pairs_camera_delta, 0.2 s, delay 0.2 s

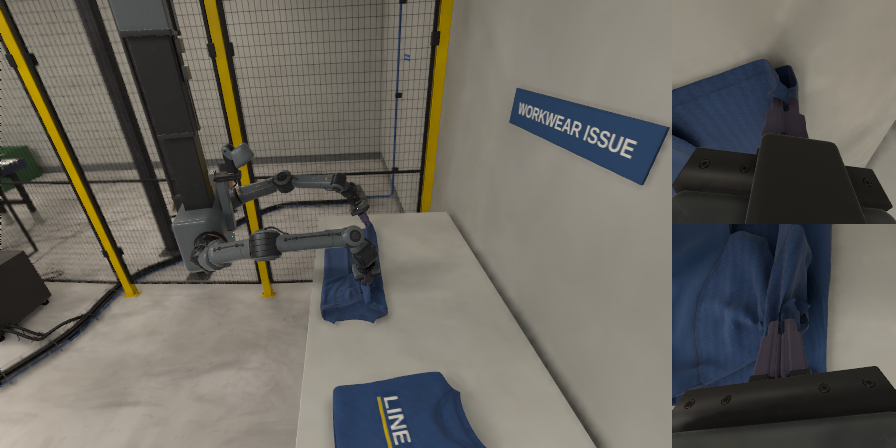R 121 226 1270, 11 57 81, 97 -24 4, 5. L 168 -4 1722, 49 83 29, 81 -30 -51, 4. Base. Camera 1713, -5 -87 -49

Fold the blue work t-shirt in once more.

R: position x=-13 y=+12 z=+8 rotation rx=-4.9 ry=-8.0 rz=-8.2 grip=+2 | L: position x=-5 y=+7 z=+4 rotation rx=+11.2 ry=+8.7 rz=+5.1 grip=+2
